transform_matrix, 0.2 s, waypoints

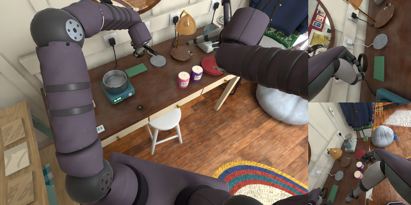R 589 -33 395, 41 63 -66, 63 -72 -29, 114, tips 15 -24 137, 21 109 141, 4 109 141, -13 110 136, -28 111 118. L 701 286 178, 2 42 -91, -100 5 0, 0, tips 15 -35 139, 16 -49 140, 7 -37 66, -9 -37 58, -23 -35 52. Camera 41 18 778, 53 13 -84, 24 -97 0
right matrix: 0.659 0.629 0.413 0.589 0.294 -0.721 0.628 -0.033 0.692 -0.292 -0.660 0.395; gripper: 0.114; thumb: 0.015 -0.024 0.137; index: 0.021 0.109 0.141; middle: 0.004 0.109 0.141; ring: -0.013 0.110 0.136; little: -0.028 0.111 0.118
left matrix: -0.043 -0.999 0.021 0.701 -0.907 0.048 0.417 0.286 -0.418 -0.001 -0.909 0.178; gripper: 0.000; thumb: 0.015 -0.035 0.139; index: 0.016 -0.049 0.140; middle: 0.007 -0.037 0.066; ring: -0.009 -0.037 0.058; little: -0.023 -0.035 0.052

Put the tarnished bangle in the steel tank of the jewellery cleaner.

right matrix: 0.658 0.629 0.414 0.589 0.295 -0.721 0.627 -0.033 0.693 -0.290 -0.660 0.395
left matrix: 0.091 -0.994 -0.064 0.639 -0.932 -0.108 0.345 0.320 -0.350 0.028 -0.936 0.176; thumb: 0.016 -0.047 0.135; index: 0.018 -0.038 0.135; middle: 0.007 -0.036 0.066
